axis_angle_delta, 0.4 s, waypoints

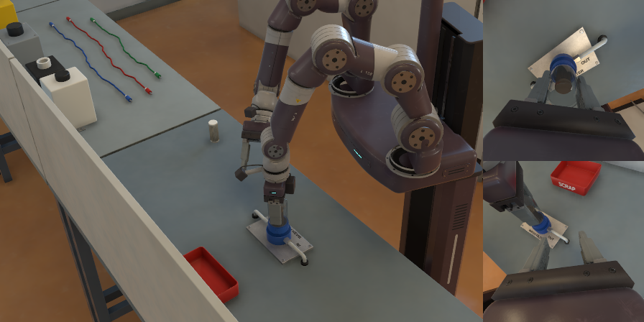R 397 -43 960, 37 64 -68, 86 -51 -1, 58. L 386 101 915, 0 -1 -100, -46 -89 1, 50. Base. Camera 759 1354 2082, -18 -78 -60, -96 27 -7

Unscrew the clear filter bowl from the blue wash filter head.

right position: 0.0 0.0 0.0
left position: 0.0 0.0 0.0; rotation: 0.15 -0.99 -0.02 0.4; gripper: 6.5
base: 0.0 0.0 0.0
